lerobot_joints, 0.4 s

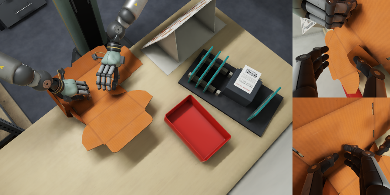R joints 37 77 -79 103 -32 -2 39, 411 -355 846, 23 37 -90, 36 83 43, 12, tips 0 -16 144, 23 15 146, 0 14 146, -23 14 146. L joints 52 4 -114 80 22 -29 49, 484 -257 902, 53 -74 -42, -2 48 -88, 65, tips 0 42 145, 23 -41 147, 0 -41 147, -23 -41 147. Torso joints 872. Base. Camera 881 -432 1838, -25 25 -94, 71 70 -1
{"right_j1.pos": 36.5, "right_j2.pos": 76.7, "right_j3.pos": -78.7, "right_j4.pos": 103.1, "right_j5.pos": -31.9, "right_j6.pos": -1.9, "right_j7.pos": 39.0, "right_grip.pos": 10, "right_thumb_x.pos": 0.0, "right_thumb_y.pos": -15.7, "right_thumb_z.pos": 144.1, "right_index_x.pos": 23.0, "right_index_y.pos": 14.5, "right_index_z.pos": 146.4, "right_middle_x.pos": 0.0, "right_middle_y.pos": 14.4, "right_middle_z.pos": 146.2, "right_ring_x.pos": -23.0, "right_ring_y.pos": 14.1, "right_ring_z.pos": 146.2, "left_j1.pos": 51.8, "left_j2.pos": 4.1, "left_j3.pos": -114.3, "left_j4.pos": 79.6, "left_j5.pos": 21.9, "left_j6.pos": -28.9, "left_j7.pos": 48.8, "left_grip.pos": 51, "left_thumb_x.pos": 0.0, "left_thumb_y.pos": 41.8, "left_thumb_z.pos": 145.2, "left_index_x.pos": 23.0, "left_index_y.pos": -40.8, "left_index_z.pos": 147.0, "left_middle_x.pos": 0.0, "left_middle_y.pos": -40.8, "left_middle_z.pos": 147.0, "left_ring_x.pos": -23.0, "left_ring_y.pos": -40.8, "left_ring_z.pos": 147.0, "t1.pos": 872.2, "forward.pos": 0.0, "left.pos": 0.0, "turn_left.pos": 0.0}

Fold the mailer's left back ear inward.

{"right_j1.pos": 36.3, "right_j2.pos": 76.3, "right_j3.pos": -79.0, "right_j4.pos": 102.4, "right_j5.pos": -31.6, "right_j6.pos": -1.8, "right_j7.pos": 38.7, "right_grip.pos": 20, "right_thumb_x.pos": 0.0, "right_thumb_y.pos": -27.7, "right_thumb_z.pos": 148.1, "right_index_x.pos": 23.0, "right_index_y.pos": 14.9, "right_index_z.pos": 146.5, "right_middle_x.pos": 0.0, "right_middle_y.pos": 14.0, "right_middle_z.pos": 146.3, "right_ring_x.pos": -23.0, "right_ring_y.pos": 14.4, "right_ring_z.pos": 146.2, "left_j1.pos": 52.3, "left_j2.pos": 5.6, "left_j3.pos": -114.2, "left_j4.pos": 81.5, "left_j5.pos": 22.1, "left_j6.pos": -29.2, "left_j7.pos": 48.4, "left_grip.pos": 52, "left_thumb_x.pos": 0.0, "left_thumb_y.pos": 41.9, "left_thumb_z.pos": 145.1, "left_index_x.pos": 23.0, "left_index_y.pos": -41.2, "left_index_z.pos": 147.0, "left_middle_x.pos": 0.0, "left_middle_y.pos": -41.2, "left_middle_z.pos": 147.0, "left_ring_x.pos": -23.0, "left_ring_y.pos": -41.2, "left_ring_z.pos": 147.0, "t1.pos": 871.8, "forward.pos": 0.0, "left.pos": 0.1, "turn_left.pos": 0.0}
